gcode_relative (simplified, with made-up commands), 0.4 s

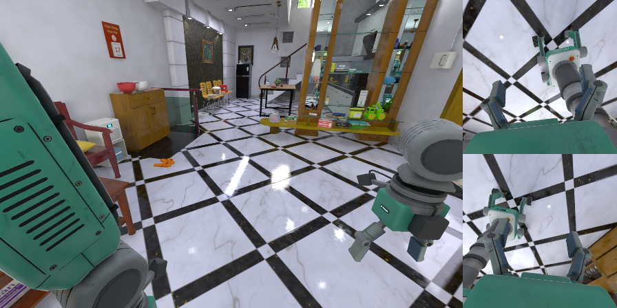R 380 -290 937, 0 0 -100, 0 -100 0, 95. L 270 141 833, 0 0 -100, 0 -100 0, 116. Base. Head 0 24. Camera 135 -3 1256, 91 0 -41, 0 -100 0

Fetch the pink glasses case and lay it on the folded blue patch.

T1 G91 G1 X-0.1 Y0.3 Z0.1
M100 (base) 19.0 0.1 0.0
